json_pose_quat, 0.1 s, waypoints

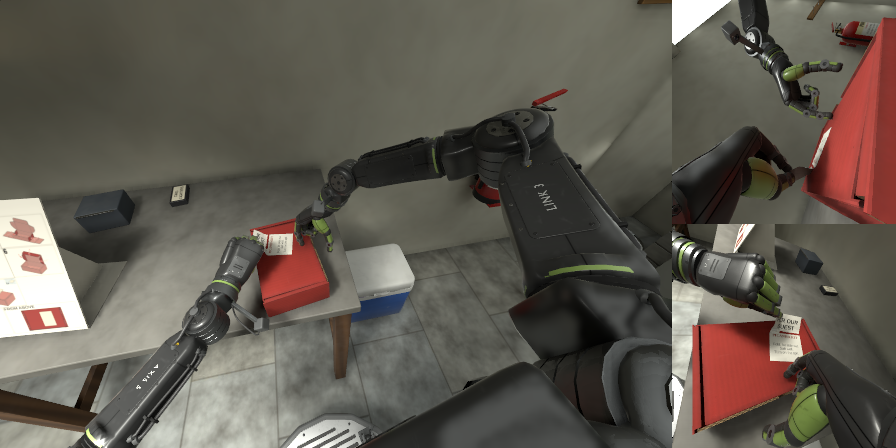R 522 -143 95, -26 -1 -97, 71 68 -19, 49, tips 15 3 124, 15 89 126, 6 43 75, -10 40 66, -21 39 59. L 562 6 112, 84 -16 -51, -28 67 -68, 0, tips 16 -40 125, 17 -52 126, 6 -45 64, -10 -42 57, -22 -41 52. Base. Camera 94 -31 624, 65 -26 -72, -38 -93 0
{"right": {"position": [0.522, -0.143, 0.095], "rotation": [0.117, -0.399, -0.908, 0.055], "gripper": 0.049, "thumb": [0.015, 0.003, 0.124], "index": [0.015, 0.089, 0.126], "middle": [0.006, 0.043, 0.075], "ring": [-0.010, 0.040, 0.066], "little": [-0.021, 0.039, 0.059]}, "left": {"position": [0.562, 0.006, 0.112], "rotation": [0.421, -0.310, 0.812, -0.261], "gripper": 0.000, "thumb": [0.016, -0.040, 0.125], "index": [0.017, -0.052, 0.126], "middle": [0.006, -0.045, 0.064], "ring": [-0.010, -0.042, 0.057], "little": [-0.022, -0.041, 0.052]}, "base": [0.000, 0.000, 0.000]}

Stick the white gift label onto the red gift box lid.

{"right": {"position": [0.521, -0.145, 0.085], "rotation": [0.124, -0.405, -0.903, 0.069], "gripper": 0.056, "thumb": [0.015, 0.002, 0.124], "index": [0.013, 0.104, 0.123], "middle": [0.006, 0.044, 0.074], "ring": [-0.010, 0.040, 0.065]}, "left": {"position": [0.559, -0.003, 0.123], "rotation": [0.464, -0.265, 0.821, -0.201], "thumb": [0.017, -0.049, 0.122], "index": [0.018, -0.046, 0.123], "middle": [0.006, -0.044, 0.065], "little": [-0.021, -0.041, 0.053]}}
